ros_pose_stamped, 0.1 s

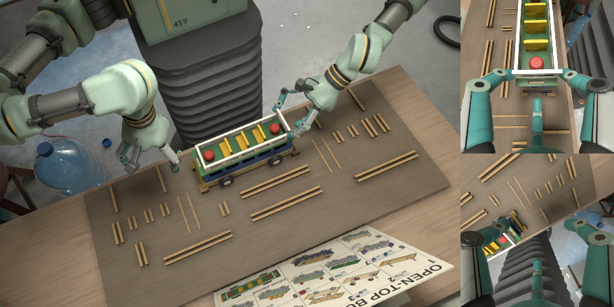R 375 -212 229, 0 -9 -100, -87 -49 5, 98, tips 0 -57 146, 49 28 147, -49 29 147. L 375 127 126, -1 -69 -72, -88 -34 34, 72, tips 0 48 147, 40 -25 147, -32 -18 146. Base. Camera 781 -131 914, -44 9 -89, 38 92 -9
right_pose: {position: {x: 0.3749, y: -0.2123, z: 0.2290}, orientation: {x: 0.864, y: -0.502, z: 0.022, w: 0.041}}
right_gripper: {position: 0.0978}
right_thumb: {thumb_x: 0.0000, thumb_y: -0.0572, thumb_z: 0.1465}
right_index: {index_x: 0.0491, index_y: 0.0284, index_z: 0.1466}
right_middle: {middle_x: -0.0489, middle_y: 0.0289, middle_z: 0.1468}
left_pose: {position: {x: 0.3754, y: 0.1274, z: 0.1259}, orientation: {x: 0.797, y: -0.475, z: 0.188, w: 0.323}}
left_gripper: {position: 0.0723}
left_thumb: {thumb_x: 0.0000, thumb_y: 0.0479, thumb_z: 0.1466}
left_index: {index_x: 0.0399, index_y: -0.0253, index_z: 0.1465}
left_middle: {middle_x: -0.0324, middle_y: -0.0183, middle_z: 0.1456}
base: {forward: 0.0000, left: 0.0000, turn_left: 0.000}

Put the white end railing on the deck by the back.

right_pose: {position: {x: 0.3748, y: -0.2120, z: 0.2291}, orientation: {x: 0.864, y: -0.502, z: 0.022, w: 0.041}}
right_gripper: {position: 0.0987}
right_thumb: {thumb_x: 0.0000, thumb_y: -0.0578, thumb_z: 0.1464}
right_index: {index_x: 0.0495, index_y: 0.0285, index_z: 0.1466}
right_middle: {middle_x: -0.0490, middle_y: 0.0289, middle_z: 0.1467}
left_pose: {position: {x: 0.3753, y: 0.1254, z: 0.1206}, orientation: {x: 0.799, y: -0.472, z: 0.189, w: 0.322}}
left_gripper: {position: 0.0600}
left_thumb: {thumb_x: 0.0000, thumb_y: 0.0434, thumb_z: 0.1467}
left_index: {index_x: 0.0366, index_y: -0.0188, index_z: 0.1466}
left_middle: {middle_x: -0.0353, middle_y: -0.0209, middle_z: 0.1465}
base: {forward: 0.0001, left: -0.0001, turn_left: 0.000}
